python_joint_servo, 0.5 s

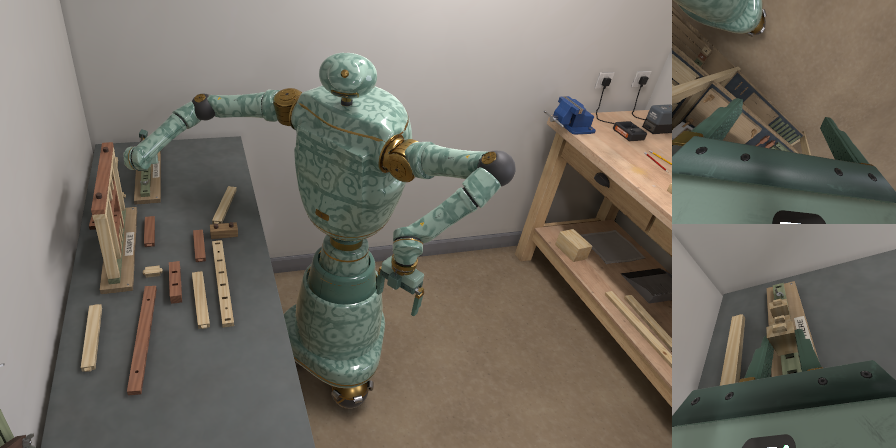R joints 80 65 -97 65 96 -134 -1, 375 -688 939, -51 -70 -50, -81 59 1, 31. L joints -3 116 -22 129 106 -57 51, 310 422 928, 0 0 -100, 1 100 0, 110. Torso joints 326. Base. Camera 1326 963 2021, -64 -49 -60, -65 76 7
right.servo_j([1.402, 1.136, -1.693, 1.139, 1.671, -2.339, -0.020])
right.gripper.move(0.031)
left.servo_j([-0.055, 2.025, -0.379, 2.259, 1.852, -0.996, 0.898])
left.gripper.move(0.110)
torso.move(0.326)
base.move(0.000, 0.000, 0.000)

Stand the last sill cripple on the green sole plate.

right.servo_j([1.381, 1.124, -1.696, 1.118, 1.644, -2.293, -0.041])
right.gripper.move(0.000)
